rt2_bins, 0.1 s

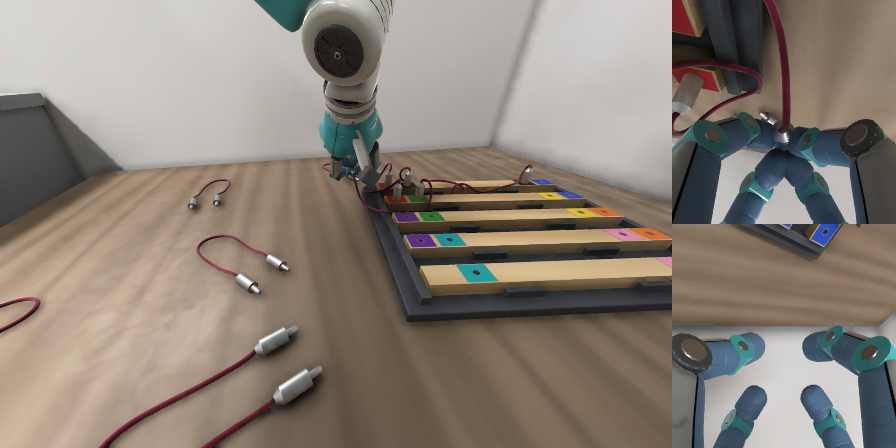R 460 -457 207, 51 -23 -83, 81 -20 55, 35, tips 0 -24 123, 24 0 123, 0 24 123, -24 0 123. L 562 -50 70, 62 -10 -78, -61 56 -56, 2, tips 0 11 120, 14 0 121, 0 -4 116, -5 0 116. Base. Head -3 32. Camera 167 -5 198, 85 -4 -52, -5 -100 0

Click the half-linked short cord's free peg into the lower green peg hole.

0 128 128 128 128 128 128 186 128 128 128 128 128 128 128 128 128 128 128 128 121 124 136 105 131 153 255 128 128 128 128 128 128 128 128 128 128 128 128 128 128 128 128 128
